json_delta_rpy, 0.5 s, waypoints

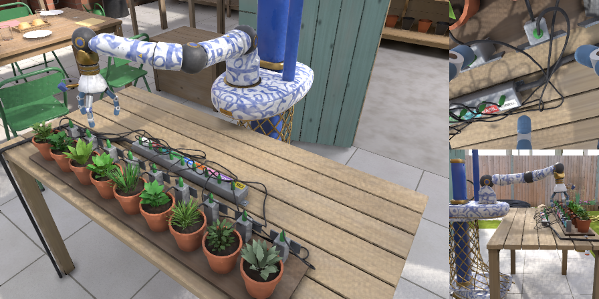R 620 -216 168, 10 1 -99, -77 -63 -8, 110, tips 0 -63 147, 55 32 146, -54 32 147. Base. Camera 1148 739 736, -64 -50 -58, -60 80 -1

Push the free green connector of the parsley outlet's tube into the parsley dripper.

{"arm": {"position": {"x": -75.3, "y": 124.9, "z": 108.5}, "rotation": {"roll": -3.3, "pitch": -17.9, "yaw": 7.8}, "thumb": {"thumb_x": 0.0, "thumb_y": -0.3, "thumb_z": 0.0}, "index": {"index_x": 0.0, "index_y": 0.1, "index_z": 0.3}, "middle": {"middle_x": 0.2, "middle_y": 0.0, "middle_z": 0.0}}, "base": {"forward": 0.1, "left": -0.2, "turn_left": 0.0}}
